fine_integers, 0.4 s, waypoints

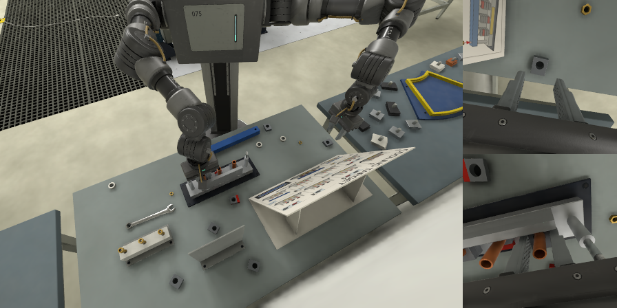R 637 -56 63, 0 0 -100, 40 -92 0, 27. L 459 462 78, 0 0 -100, -93 -37 0, 42. Base. Camera 961 40 741, -53 1 -85, 3 100 -1
63703,-5608,6250,-30726,-6467,-13,2737,45854,46164,7824,-25993,17605,66,4237,0,0,0

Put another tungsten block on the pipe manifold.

63703,-5608,5650,-30716,-6468,-16,0,45866,46211,7778,-25998,17566,69,4237,-1,0,1
